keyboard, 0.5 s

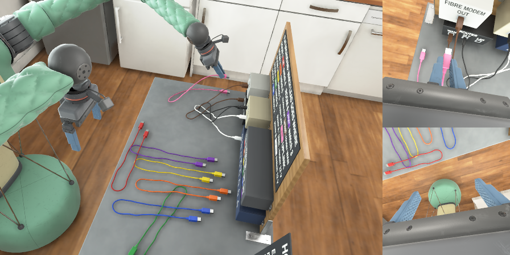R -233 594 535, 0 100 0, -23 0 -97, 110. L 192 742 1037, 58 81 -9, -15 0 -99, 14. Camera 902, 6 72 69, 100 -8 0

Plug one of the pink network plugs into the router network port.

R> w1 L> d34 f9 s104 x14
